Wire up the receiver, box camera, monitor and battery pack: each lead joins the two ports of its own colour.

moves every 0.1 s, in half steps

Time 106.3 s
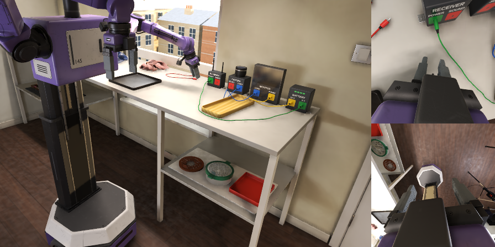C527 R448564461500600500447500415094e367492443 L518616643534593516542501409030e426544664

L421502514498566502500
L442502543498566502500
L474502572498560500500
L502504595500552500500
L530502609500544500500
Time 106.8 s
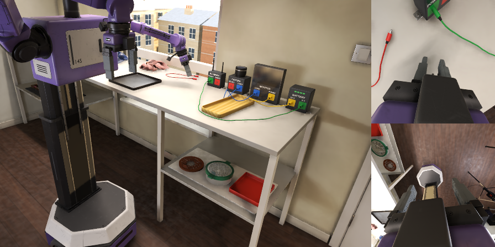C527 R448564461500600500447500415094e367492443 L510616655537593500500500400030e408545664

L548504620500538500500
L555504625500532500500e555536504
L554504623502530500500e565534503
L541506613502524500500e559530500
L525510599502520500500e554528498
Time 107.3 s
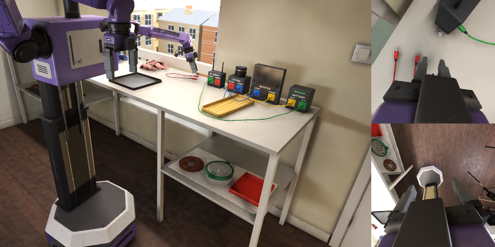C527 R448564461500600500447500415094e367493443 L520617680536593491478499402030e418552665

L508516580
L495518559502506500500
L489520536
L491514520
L493508509
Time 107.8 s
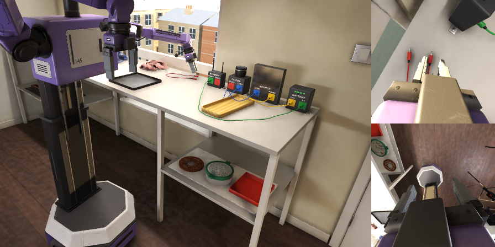C527 R448564461500600500447500415094e367492443 L519621690535593491474500403030e423555664

L497504505
hold
hold
hold
L500506500
L500514500
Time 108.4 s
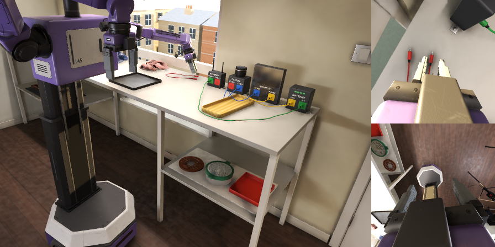C527 R448564461500600500447500415094e367492443 L519622690535593491474500403030e423555664

L498528502
L499540504500498498500
L499546506
L499546506
L499538504
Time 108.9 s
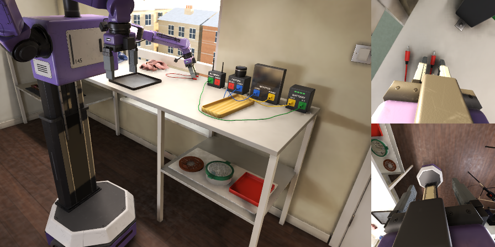C527 R448564461500600500447500415094e367492443 L519630691536593491475500403030e424557664

L500530502
L500518500
L500510498
hold
L500502500
hold
